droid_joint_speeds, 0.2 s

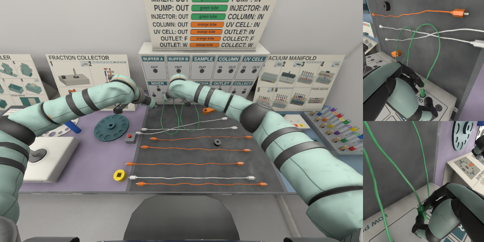R joints 78 17 -64 65 62 -65 -28, 643 43 949, 73 -30 -61, 2 91 -41, 3, tips 14 27 91, 15 49 91, 6 38 52. L joints 64 57 -56 111 75 -76 -25, 555 165 989, 71 33 -62, 0 89 46, 13, tips 14 -21 91, 14 -58 91, 5 -36 62. Torso joints 270. Base. Head 0 46. Camera 125 1 1391, 62 0 -78, 0 -100 0

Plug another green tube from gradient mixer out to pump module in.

[0.14, -0.25, 0.08, -0.76, 0.37, 0.22, -0.61, 1.00, 0.000, 0.000, 0.000, 0.000, 0.000, 0.000, 0.000, 0.000, 0.000, 0.00, 0.00, 0.00, 0.00, 0.00, 0.00, 0.00, 0.83, 0.000, 0.000, 0.000, 0.000, 0.000, 0.000, 0.000, 0.000, 0.000, 0.000, 0.000, 0.000, 0.00, 0.00, 0.00]
